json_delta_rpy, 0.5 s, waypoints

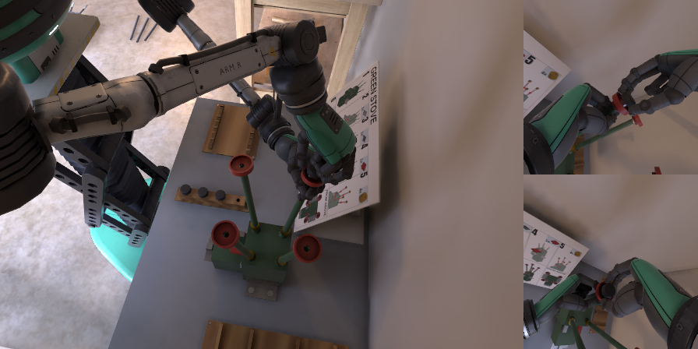R 562 -142 398, -15 -15 -98, 96 -27 -11, 31, tips 15 23 125, 25 69 125, 5 70 126, -10 42 57, -22 41 51. L 554 -168 345, 1 -99 13, -99 1 14, 0, tips 16 -47 121, 24 -52 126, 5 -42 121, -10 -43 56, -22 -42 51. Base. Camera 511 -445 883, -7 49 -87, 99 17 2

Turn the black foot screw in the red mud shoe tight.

{"right": {"position": {"x": -1.7, "y": 1.2, "z": 1.1}, "rotation": {"roll": 9.8, "pitch": 3.1, "yaw": 49.3}, "grip": 0.33, "thumb": {"thumb_x": -0.1, "thumb_y": 0.5, "thumb_z": 0.0}, "index": {"index_x": -1.0, "index_y": 1.0, "index_z": 0.0}, "middle": {"middle_x": 0.8, "middle_y": 0.5, "middle_z": 0.0}, "ring": {"ring_x": 0.0, "ring_y": -1.3, "ring_z": 5.9}, "little": {"little_x": 0.8, "little_y": -2.4, "little_z": 7.0}}, "left": {"position": {"x": 1.9, "y": 11.9, "z": -3.0}, "rotation": {"roll": 0.1, "pitch": 0.1, "yaw": 0.6}, "thumb": {"thumb_x": 5.2, "thumb_y": -32.3, "thumb_z": -20.7}, "index": {"index_x": -6.8, "index_y": 22.4, "index_z": -11.3}, "middle": {"middle_x": -0.6, "middle_y": 10.7, "middle_z": -7.1}, "ring": {"ring_x": -0.2, "ring_y": -0.3, "ring_z": -0.2}, "little": {"little_x": 0.4, "little_y": 0.1, "little_z": 0.0}}}
